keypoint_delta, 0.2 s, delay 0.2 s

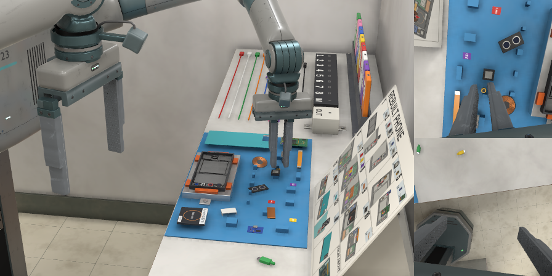R -174 454 847, 0 100 0, -43 0 -90, 128. L 166 738 1380, 0 100 0, -100 0 -10, 18. Base. Camera 768, 0 44 90, 100 1 0

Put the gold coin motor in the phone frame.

R500500500500500500500500500 L500515501499499498499500498 B500500500
